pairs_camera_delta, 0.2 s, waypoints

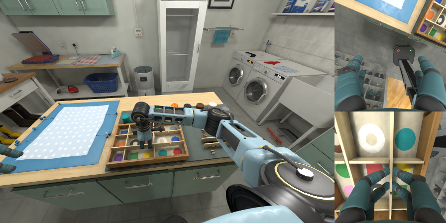R -106 174 587, 0 77 64, 13 63 -76, 0, tips 19 -5 130, 19 9 130, -19 8 131, -19 -6 130. L -403 127 222, 0 75 66, 89 -29 34, 112, tips 19 66 131, 19 -66 131, -19 -66 131, -19 66 131. Base. Head -26 41. Camera 581, 0 -75 -66

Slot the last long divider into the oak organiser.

R: position x=+0 y=+6 z=+5 rotation rx=+0.1 ry=+0.0 rz=+0.1 thumb thumb_x=+0 thumb_y=+25 thumb_z=-16 index index_x=+0 index_y=-37 index_z=-28 middle middle_x=+0 middle_y=-38 middle_z=-30 ring ring_x=+0 ring_y=+35 ring_z=-28 | L: position x=+0 y=+0 z=+0 | base forward=+0 left=+0 turn_left=+0.0
